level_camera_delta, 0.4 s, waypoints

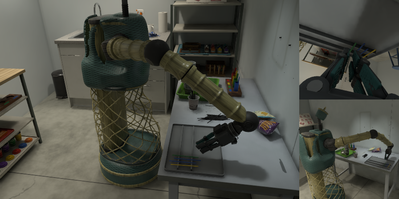R 215 700 902, -76 64 14, -16 3 -99, 11. Base. Camera 778, -2 45 89, 100 4 0

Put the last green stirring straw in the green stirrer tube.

R495504494498502509500 B500500500
